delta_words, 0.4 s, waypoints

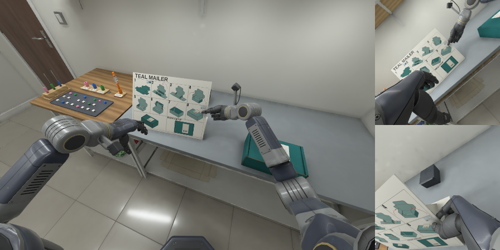R 88 460 553, -90 36 23, 40 50 77, 0, tips 14 36 124, 17 52 126, 7 45 63, -10 43 56, -22 42 51. L -195 426 337, 8 98 16, -45 18 -87, 78, tips 15 0 124, 21 -93 126, 4 -93 126, -13 -94 121, -28 -95 107. Base. Camera 1395, 0 71 71, 100 0 0

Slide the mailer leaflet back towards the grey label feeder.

R right 0 tipaway 0 open 28t500478501i498524500m500499509r500498506l501498505 L right 0 open 1t500499500i499499500r500501500l500501500 B500500500
